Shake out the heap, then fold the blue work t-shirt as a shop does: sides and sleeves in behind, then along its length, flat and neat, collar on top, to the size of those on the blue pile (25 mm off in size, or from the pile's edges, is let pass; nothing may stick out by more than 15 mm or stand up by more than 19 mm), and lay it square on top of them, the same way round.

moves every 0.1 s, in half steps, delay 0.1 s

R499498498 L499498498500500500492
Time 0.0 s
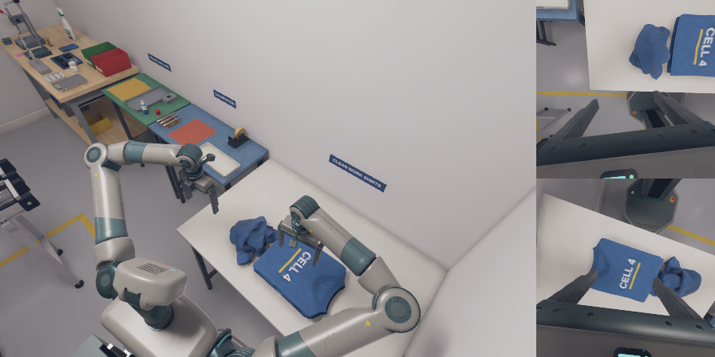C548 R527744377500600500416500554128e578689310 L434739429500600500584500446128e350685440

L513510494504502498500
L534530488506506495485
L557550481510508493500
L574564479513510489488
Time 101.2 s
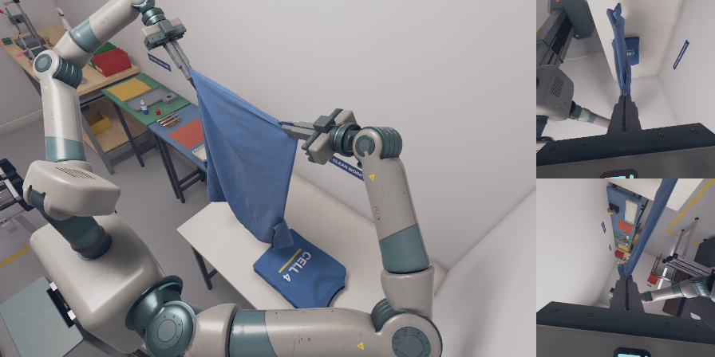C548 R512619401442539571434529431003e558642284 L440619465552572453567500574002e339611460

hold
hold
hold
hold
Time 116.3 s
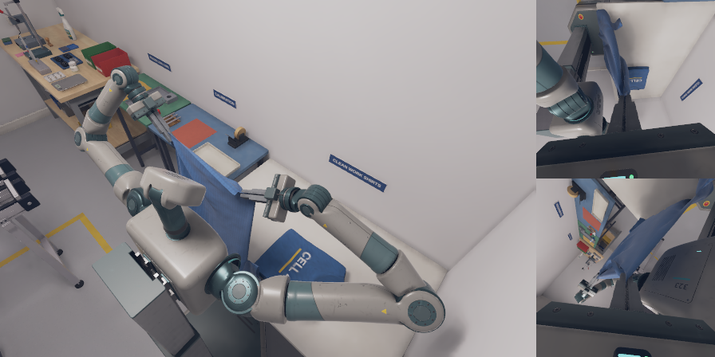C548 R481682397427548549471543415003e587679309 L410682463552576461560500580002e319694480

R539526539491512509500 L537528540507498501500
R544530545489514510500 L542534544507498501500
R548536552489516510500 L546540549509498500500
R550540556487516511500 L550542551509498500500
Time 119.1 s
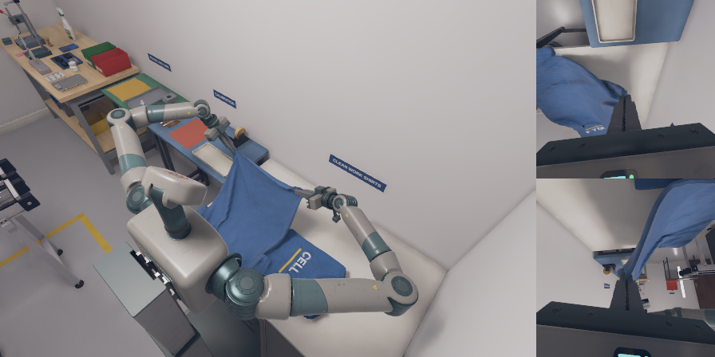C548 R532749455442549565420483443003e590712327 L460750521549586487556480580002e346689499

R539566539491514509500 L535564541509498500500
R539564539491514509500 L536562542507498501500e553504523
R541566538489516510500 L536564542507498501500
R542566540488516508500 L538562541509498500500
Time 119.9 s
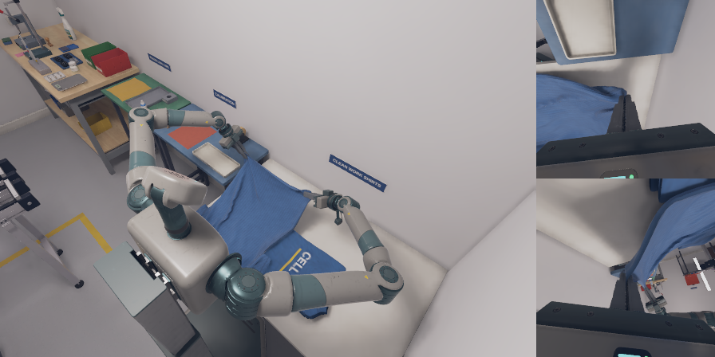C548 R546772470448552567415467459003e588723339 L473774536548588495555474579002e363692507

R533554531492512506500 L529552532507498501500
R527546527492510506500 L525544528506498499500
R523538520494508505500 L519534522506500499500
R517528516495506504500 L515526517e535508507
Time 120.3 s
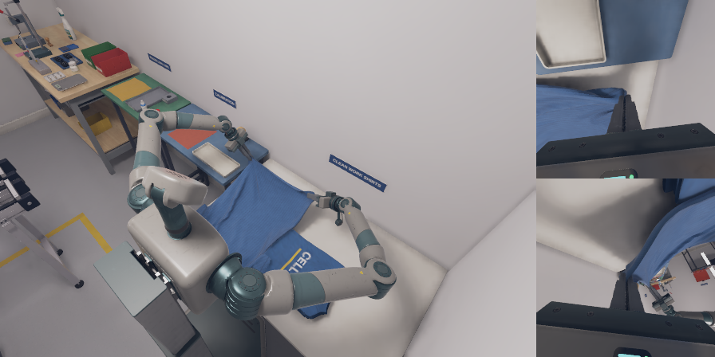C548 R552782476450553568414462467003e586728345 L478783542548588498555472579002e371696509

R511516508 L509514509e527500505
L505506502e517500503
R501500497500502500500 Le510502502
hold
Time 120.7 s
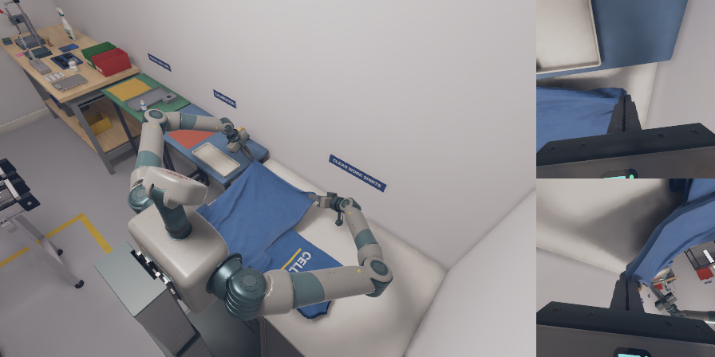C548 R553785478450554568414460469003e584731348 L480786544548588499555471578002e375697510

R498498496
L499498498
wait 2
R500496500 L500498500
hold
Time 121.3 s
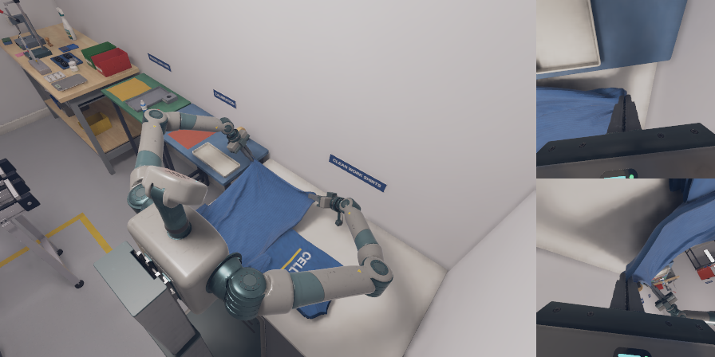C548 R553785478451554568414460469003e584730348 L480786544548588500555471578002e375697510

L502496499
hold
hold
hold
L499498498
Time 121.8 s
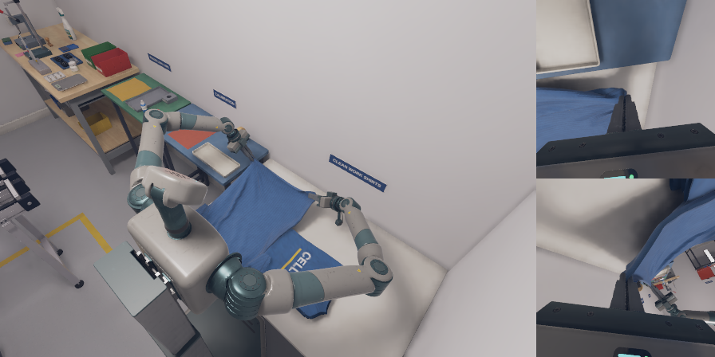C548 R553785478451554568414460469003e584730348 L480786544548588500555471578002e375697510

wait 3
R506508504498502501500 L505506502503498501500
R512520510498504501500 L512518510
R518534518496506502500 L518532518
R525542523495506504500 L525540523504500500500
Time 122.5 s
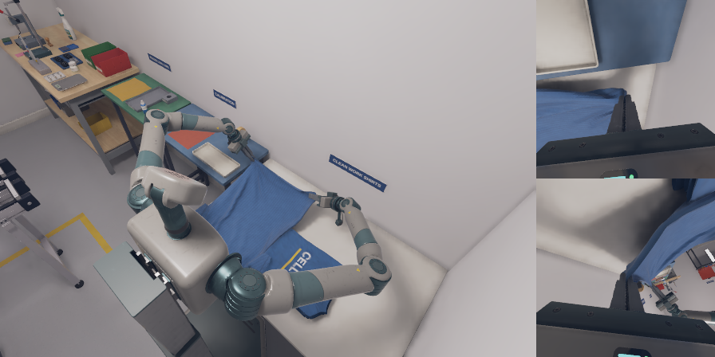C548 R554787479451554569414459471003e584731349 L481788545547588500555470578002e377697510

R529546528494508505500 L527544529
R529548528494508505500 L527546529506498499500
R529546528494508505500 L527546529
R529546528494508505500 L527544529506498499500
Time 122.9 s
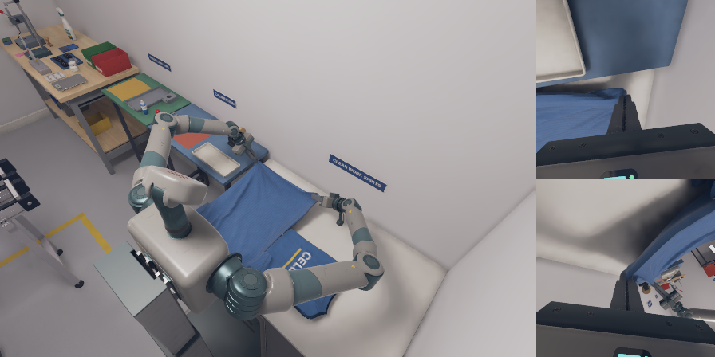C548 R559795485452555568414456475003e581736355 L486796551547588502554469578002e384702511

R527546529494508505500 L527546529
R530546530495510503500 L527546529505500502500
R530546530495508503500 L527548529
R530544530 L527546527
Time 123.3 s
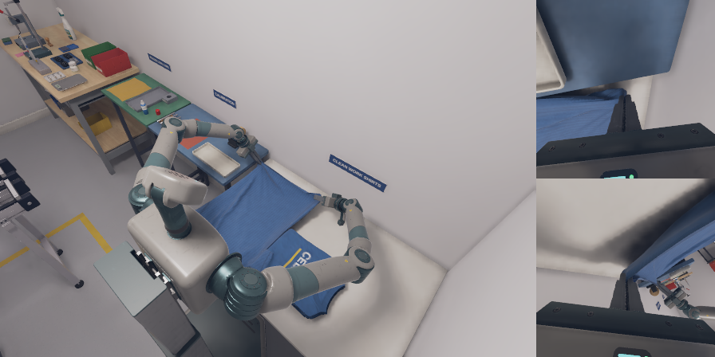C548 R564803490453556569414452481003e576740363 L491805556547588504554468577002e392709512

R531544532 L527548527
R530542530 L527544527504498498500
R525536528 L523540524
R519530520500502500523 L520532517502500499523
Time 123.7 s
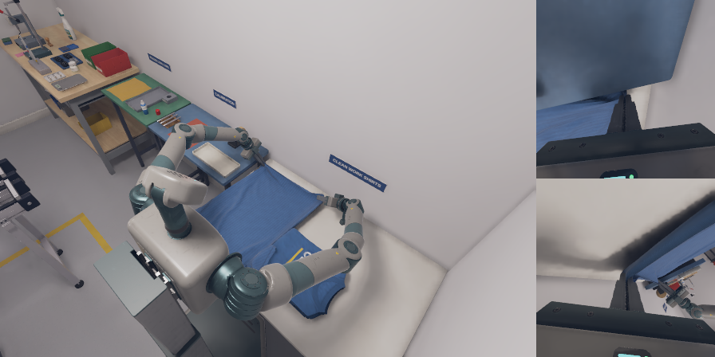C548 R570811496454556568415451482003e569745374 L496813561547588505554467577002e401716511

R510516511 L511518508500500500500
hold
R501498497
L500496496
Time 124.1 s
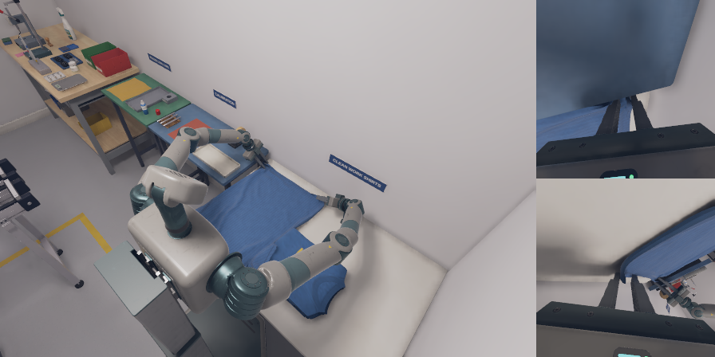C548 R572815498454556569415451483026e562746383 L497817563547588505554467577025e406721510

R498496496
L499498498
hold
hold
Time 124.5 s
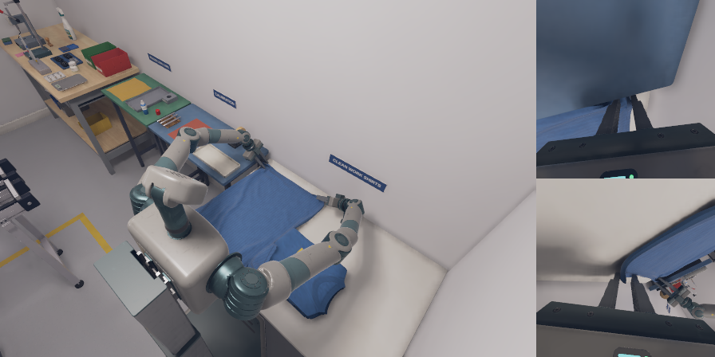C548 R572815499454556569414451483026e562746383 L497817563547588505554467577025e406721510

hold
hold
R497496495
R496496493
R496494491
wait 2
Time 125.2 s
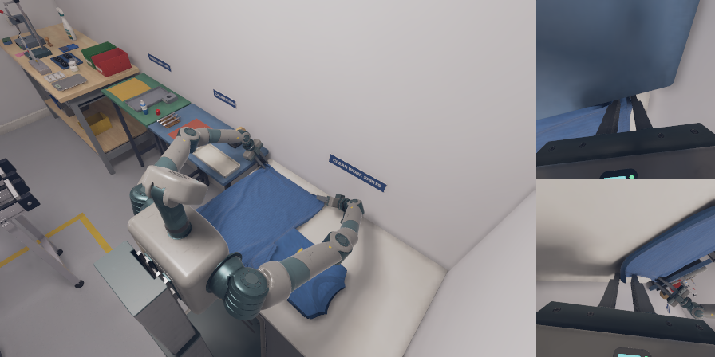C548 R572815498454556569414451483026e562746382 L497817563547588505554467577025e406721510

hold
R498498496
hold
R504492489 L498492496
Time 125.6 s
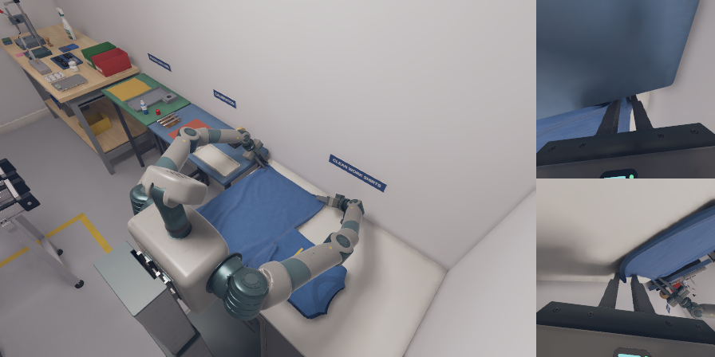C548 R572815498454556569414451483026e563746382 L497817563547588505554467577025e406721510

R513480476 L493482499
R526468458 L487470500
R538456441 L480458501
R535448434501496497503 L476450501500500500503
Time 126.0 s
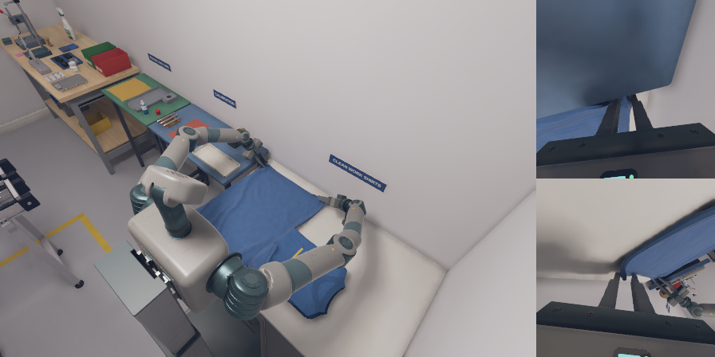C548 R574813495454556569414451483026e566745378 L497815564547588505554467577025e404720510

R520440437502490495500 L472440502
R500436445502482490504 L472436498501502502500
R484434450501472484500 L477434494501504502500e478458506
R474436452501466479500 L481434485503510505500e487454504
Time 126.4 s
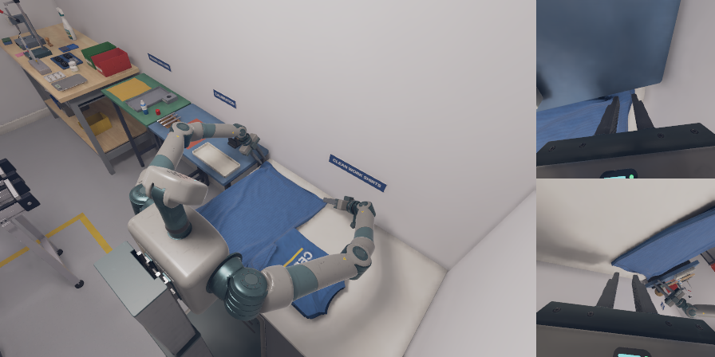C548 R579803485453557567414454479031e575740365 L492806564547588505554467577028e398714511

R473436453500462478500 L484434481504516507500
R470436452502460477504 L485434478504522509504
R472436451502460477500 L484438477504524509500
R476448460502466481500 L488448479504520507500
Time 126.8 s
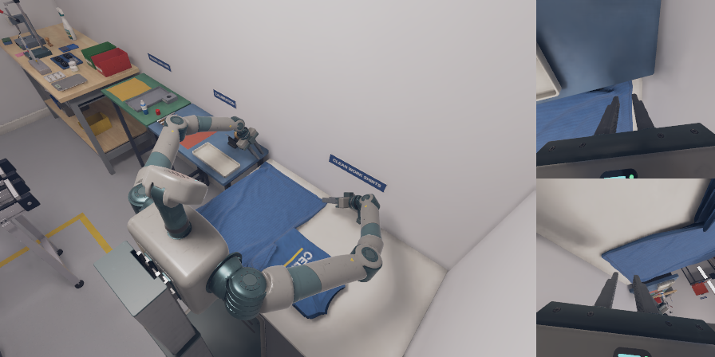C548 R574793478448563557415465461035e580731360 L489795562544590504561467572032e394706512

R485468474 L493466486503512505500
hold
hold
R499496498500498500500
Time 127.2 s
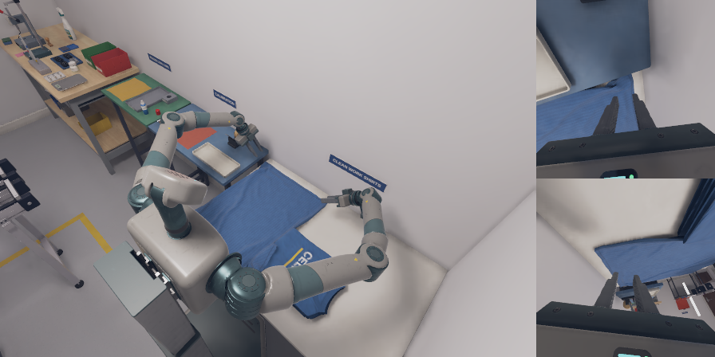C548 R571786472446567550419473448035e582726358 L488788560541591501569468565032e393702512

hold
R497496499
hold
hold
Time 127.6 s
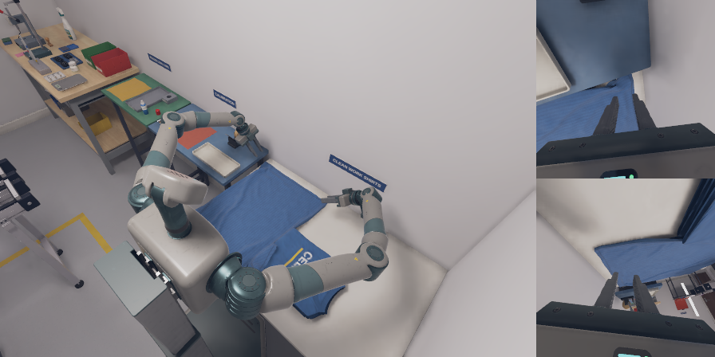C548 R571786473445567549419473447035e582726359 L488789560541591501569469565032e393702512

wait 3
R499498498
R500500500
hold
hold
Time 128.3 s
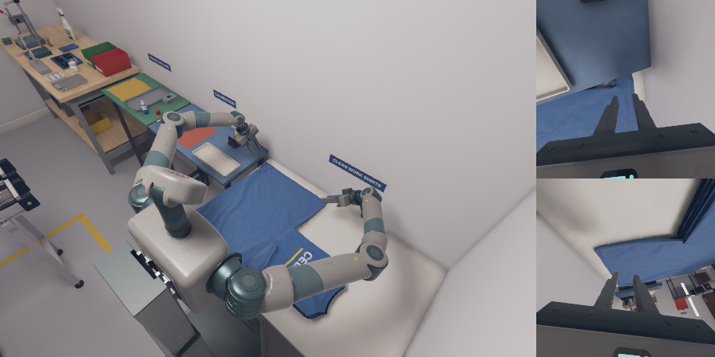C548 R571786473445567549419473447035e582726359 L488788560541591501569468565032e393702512

hold
R493490490501496497500 L497490490501504502500
R484484486501490493500 L494484483502510504503
R474474479501480488500 L491472473503516505500
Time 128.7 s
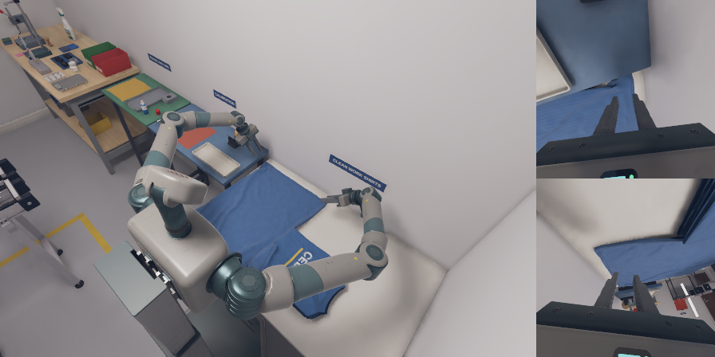C548 R571786473445568549420473446035e582726359 L488788559540592501570469565032e393701512

R467468474502474486503 L490466465504520505504
R460460468503468483500 L488458457505524506500
R456456466504464480500 L487456451505526506506
R453452463503462479500 L488450448506528508500
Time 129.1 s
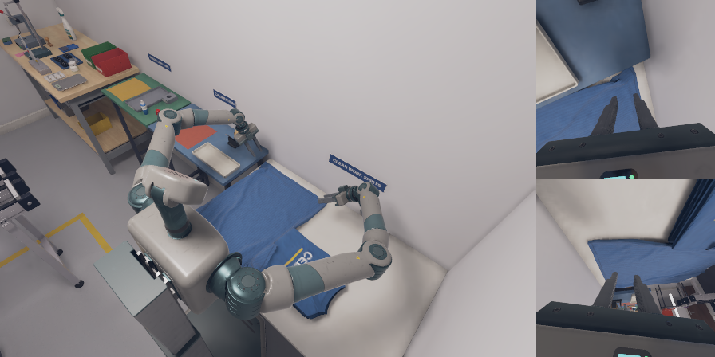C548 R565781469444572541427481434038e584721358 L486783553537593499578470555038e390698512

R453454463503462479503 L486450449504530509500
R453454463503462479500 L486448449504530509500e498464496
R454454465503460479500 L486450449504530509503
R454452465503460479500 L486450449506530508500
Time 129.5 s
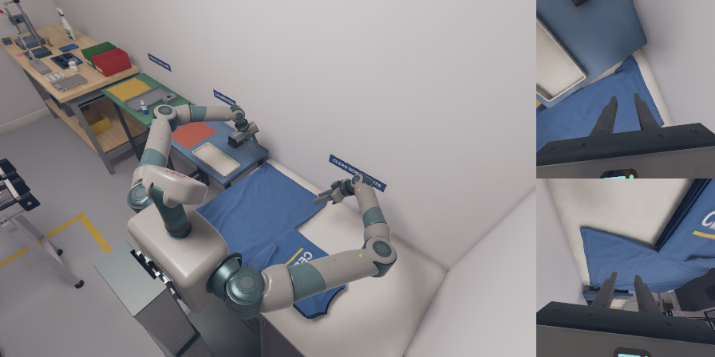C548 R557773462446579530442491419041e585714357 L484774545532595496588472539041e387692511

R453452463503460479504 L487450451506530508500
R455452462503460479500 L484450450507530510500
R455454462503462479500 L486450449505530511504
R456452464501462479500 L486450449504530509500
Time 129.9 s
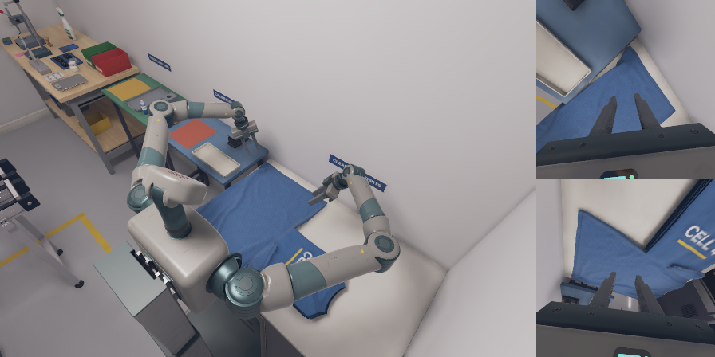C548 R550765457451585520462500407045e586707357 L482766537526596494594475522045e385687510

R456452464503462479503 L487450451504530509500
R456452464503460479500 L487450451506530508500
R457452463503460479500 L487450451506528508503
R456452466504460480500 L486450449506528508500
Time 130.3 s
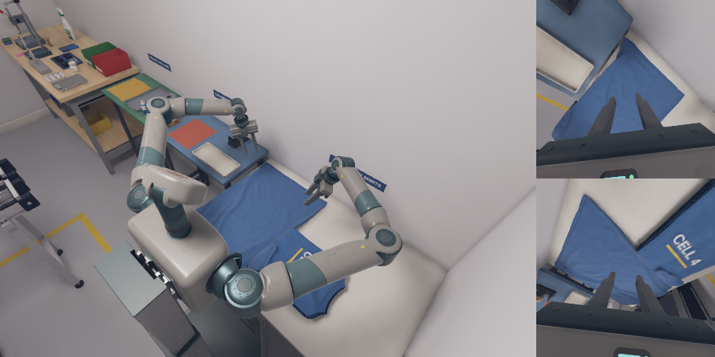C548 R542757451459591511485505401048e585699359 L480758529520598494598480504048e384682509

R458452465502462481503 L486450449506530508500
R456452466503462479500 L487450451504530509500e510466493
R456452466503462479500 L487450451505530511503
R456452466503460479500 L485450452505530511500
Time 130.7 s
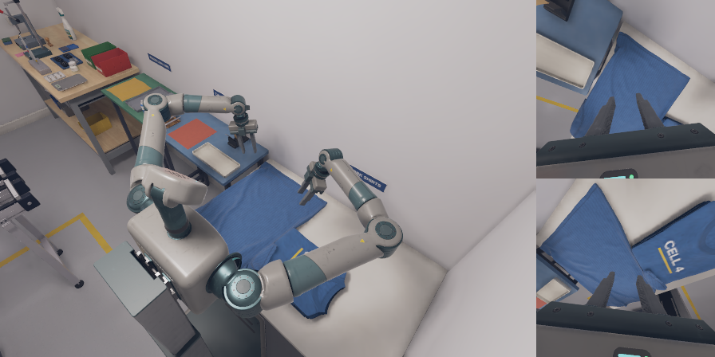C548 R535749445469595505509508401051e584692361 L477750520514599494598485486051e384677508

R459452467503460479503 L484450450506530508500
R459452467503460479500 L485450452506530508500
R459452467503462479500 L485450452506528508504
R459450467503462479500 L487450451504528509500
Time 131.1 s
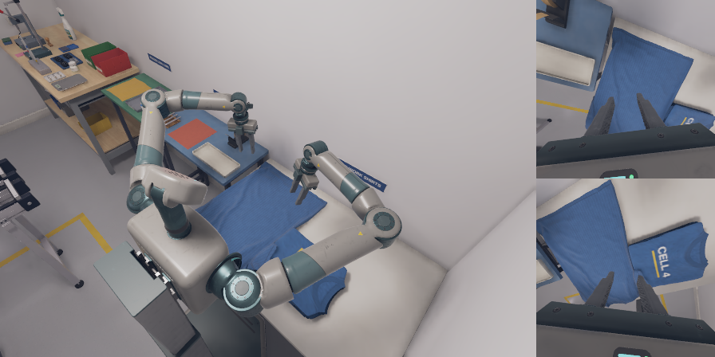C548 R528741440481598501533507406054e581684364 L475741512508600496594491468055e384671507

R460452468501462479503 L487450451504530509500
R461456470502464481500 L489454454506528508500
R464460473501468484500 L489458459506524508500
R471466476502474486500 L490466467504520507500e513474491
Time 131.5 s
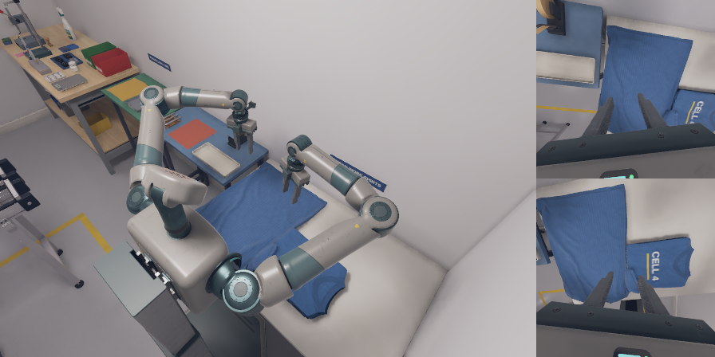C548 R521733435494600500553503415057e578675368 L473733505503600499588497452055e386666505

R478472482501480488500 L494472474503516505503
L496482482
hold
R498498496500498500500
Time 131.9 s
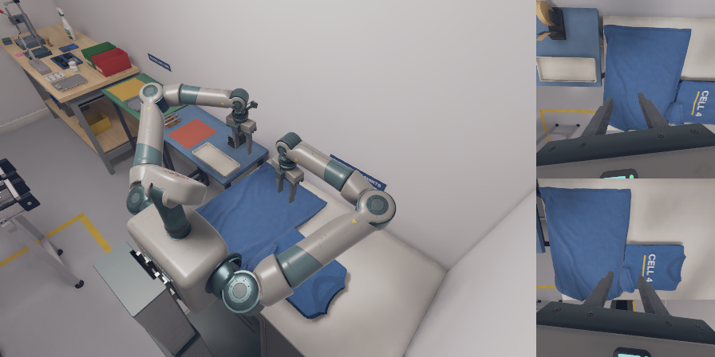C548 R518729432500600500562500422057e575670370 L472729501500600500583500445058e387662504

hold
hold
hold
R500498496
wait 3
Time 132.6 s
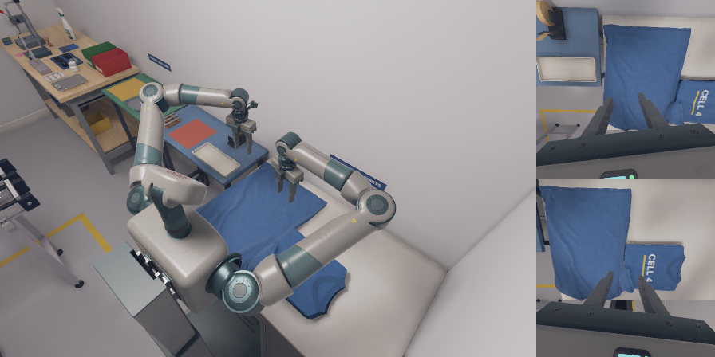C548 R518729432500600500563500422057e575670370 L472729501500600500583500445058e387662504

B500500501
B501500507
B503500519
B506499533
L498500501 B508499545
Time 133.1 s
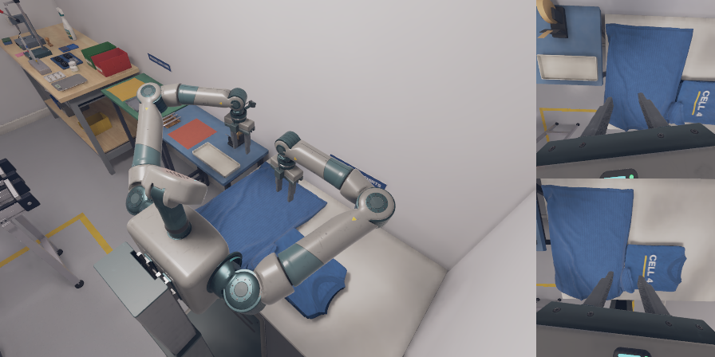C548 R516729434500600500565500424057e575670374 L469729502500600500585500447058e383662503

B510500555
B511500564
B512499571
B512499574
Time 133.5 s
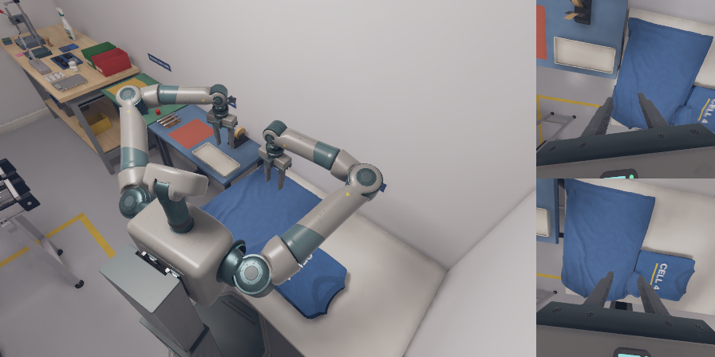C548 R505729451500600500576500435057e572670401 L447729510500600500592500461058e363662497

B512500575
B512500573
B512499568
B510499561
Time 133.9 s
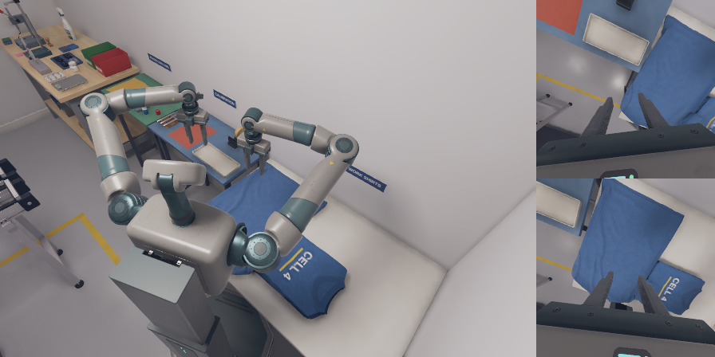C548 R484729469500600500589500454057e561670436 L414729514500600500599500483058e335662483

B509500552
B507500541
B505500528
B502500515
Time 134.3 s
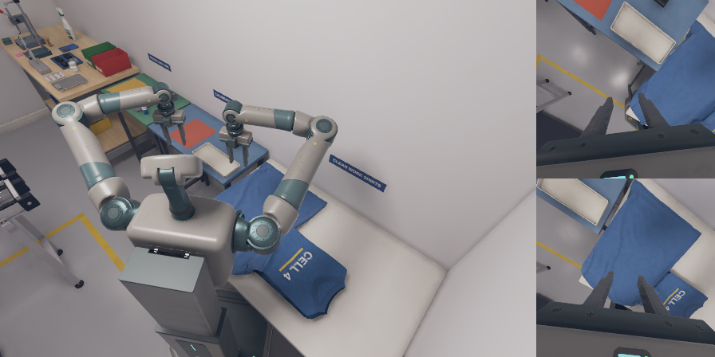C548 R467729480500600500595500469057e548670459 L391729513500600500600500499058e318662469

hold
hold
hold
hold
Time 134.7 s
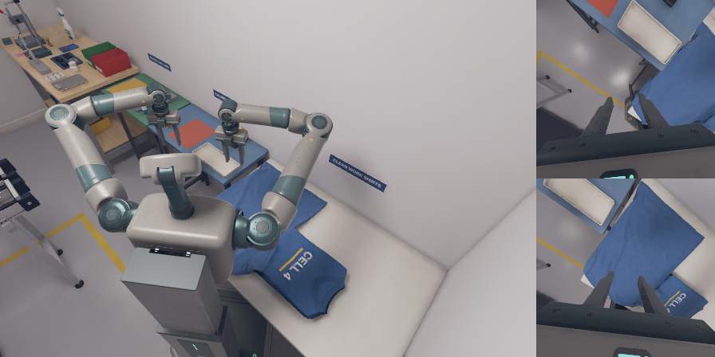C548 R464729481500600500596500471057e546670462 L387729512500600500600500502058e315662467

hold
R508506516504502498500 L507506483498504501500
R518514538505506497500 L516516465496510502497
R530526566509510496500 L526530443495518503500
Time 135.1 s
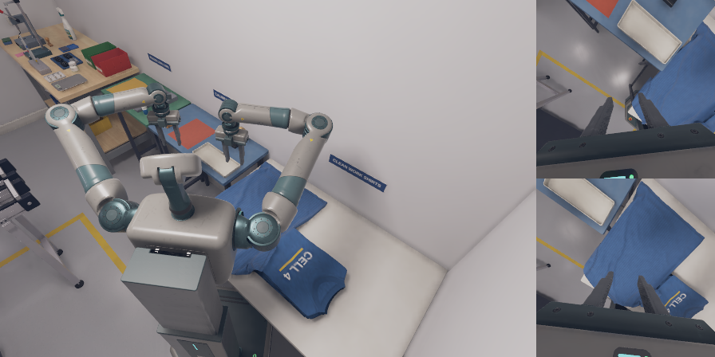C548 R464729482500600500596500471057e546670462 L387729512500600500600500501058e315662467

R537536584513514494497 L533540431493524504500
R543544597513516491500 L535550421492526502500
R543550601517516489500 L536556418490528503500e519514520
R543556601518516491500 L532558420490528503500e522514523
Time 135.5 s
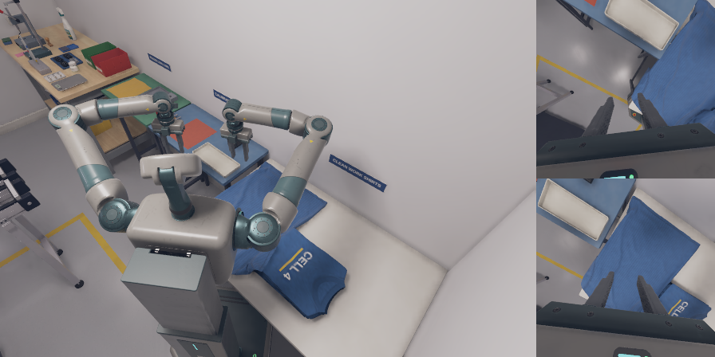C548 R468734493503600505594499465054e547674463 L392735503498600497600502491055e317664469

R541558598518518491500 L531560422488530503500e529516528
R542562595518518491500 L531562427490530503500
R540566592518518491497 L527566431490530503497
R538568586520516490500 L523568438490530503500
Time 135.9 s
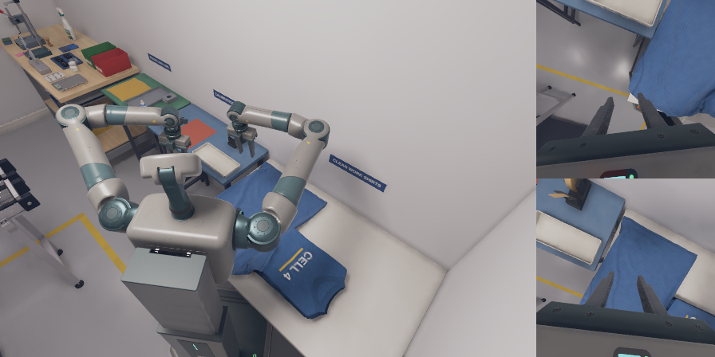C548 R476745513510599514589497454054e546679465 L398747488495599491596503471055e320667473

R536570583517516489500 L520570441490530503500
R532570580517516489500 L517570445490530503500e541536533
R531574576518518491497 L515572448490528503500e543536533
R531576572520518490500 L511572454491528504500
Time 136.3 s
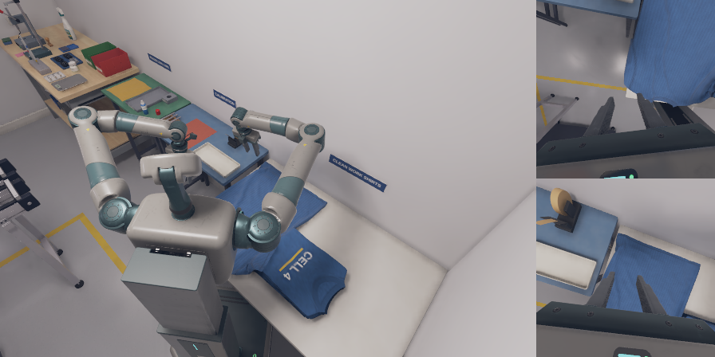C548 R482757528517596521584497445051e543686468 L402759478491599487589502454052e326672478

R529578568518518491500 L507574459491530504500
R529578564518516491500e469544518 L503576465490530503500
R525580561518516491500 L500578469490528503500
R523584556 L498578474494520501500e524554522
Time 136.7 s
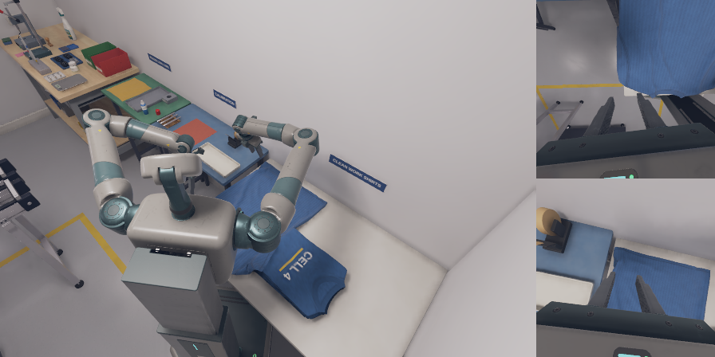C548 R487771540525593528577498436048e538694471 L403772471486598483579501439052e332680484

R520588550507506496500 L497580479e522552518
R518592545 L497582484
R514594538 L497582484500500500500
R510582531 L498570487
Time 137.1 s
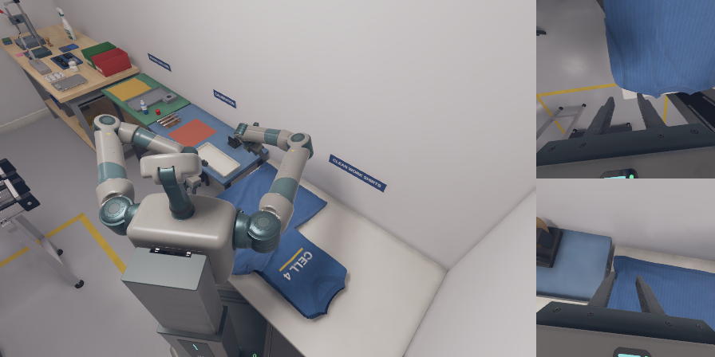C548 R491786550529590531574499433048e533703474 L403786468483597482574500432052e336689487

R508564521 L498556492
R505538511 L500532496
L501514497
hold
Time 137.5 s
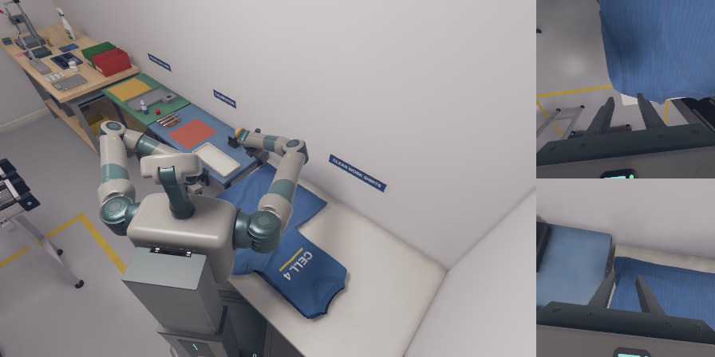C548 R492799554529590532574499433048e529711475 L402797467483597481574500433052e337697488

hold
hold
R503504505500502500496 L496500502496500493500
R506512513498502501494 L491502509495500485497
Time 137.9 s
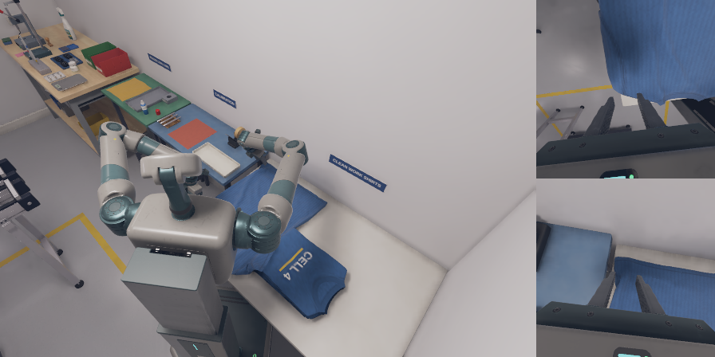C548 R493799555529590532574500433048e529711475 L402798467484597482574500433052e337697488

R508520521499504503500 L486506513493500477500
R508524525499504503497 L484512517492500470500
R511528526499504503500 L486518516491500469500e413526454
R509530522497504504497 L487524515489500468500e421530452
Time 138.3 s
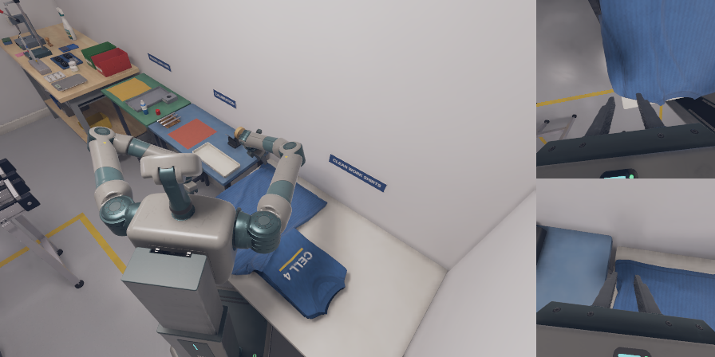C548 R494803559529591530572500431039e526714475 L400799469497597477573486433049e326700483

R509532518497504504500 L491530513489500468500e431536454
R506532513499504503500 L494536510489498468500e438542455
R505534506498504501500 L496540506490498467500e448544458
R504534503 L499544503490500467500
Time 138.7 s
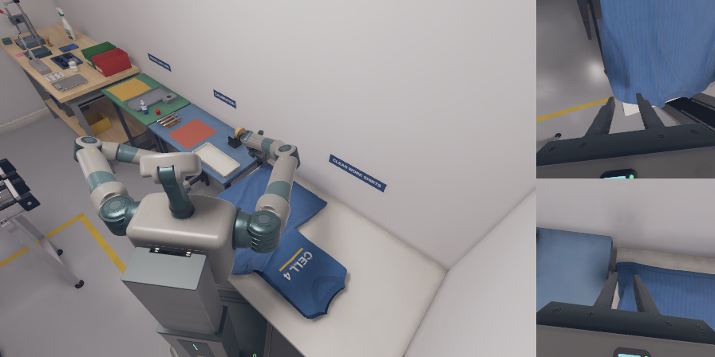C548 R495809562528592528571500429036e521718476 L398805471516594470569468435049e313705475

R503536501 L504550503492500470500
R501536497501502502500 L504554500493500477500
R501534497 L504562498497498484500
R503528496 L503562496
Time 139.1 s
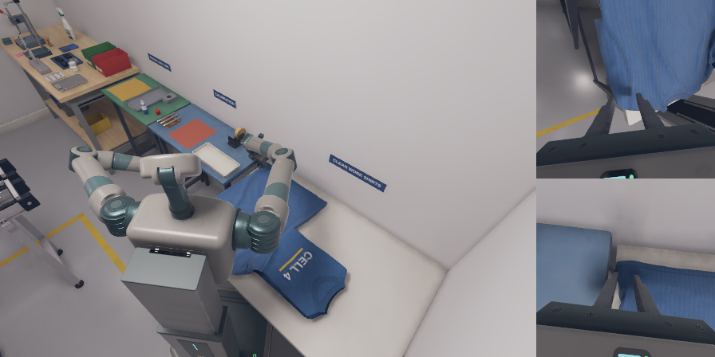C548 R495816563528592527570500428036e518723476 L398814472531588466562453437049e307714469

R503518496 L501544497
R503506496500500500497 L502522499
hold
hold
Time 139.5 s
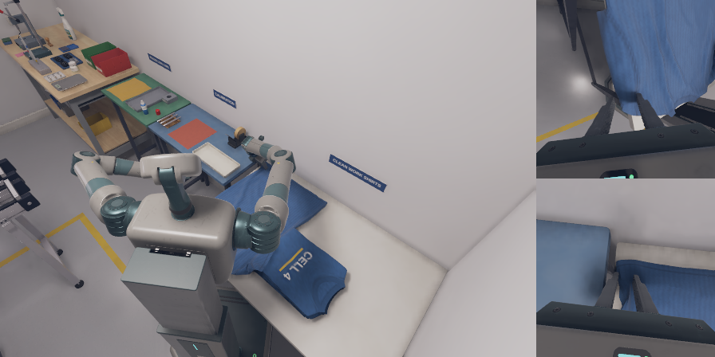C548 R495819563528592527570500428033e517726475 L398821472534588466561452437049e307719468

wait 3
R501500497 L505496496500500500491
R499502498500500500495 L505494493501500502483
R501502497 L507492492504500503500
R504502494500500500494 L507490492505500506490
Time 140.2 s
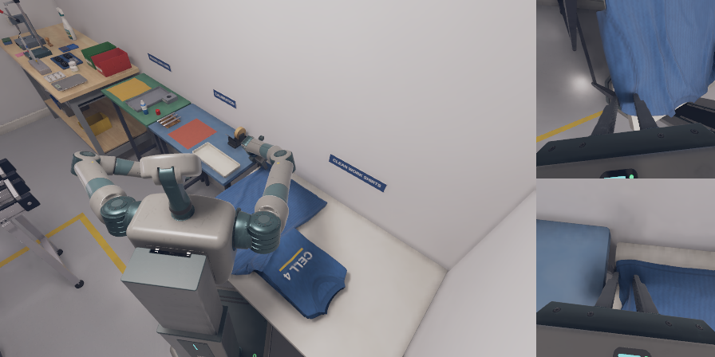C548 R495819563528592527569500428029e517726475 L399821472534588466561452437032e307719468

R505502493 L509490491510502511490
R507502492500498500493 L509492491513502514493e519478522
R507502492 L508492489514500515500
R509502491501500502496 L507492492513500514490
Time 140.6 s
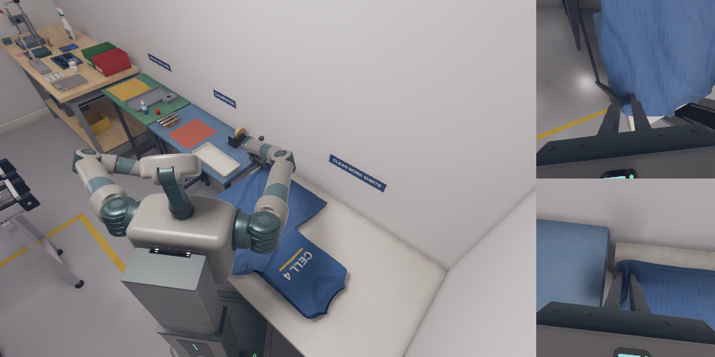C548 R495819562528592527570500428016e518726475 L400820471529591470563458435022e309717470

R508502489 L507494492512500512500
R506502490 L506496495512500510500
R505502493500500500500 L505496496
hold
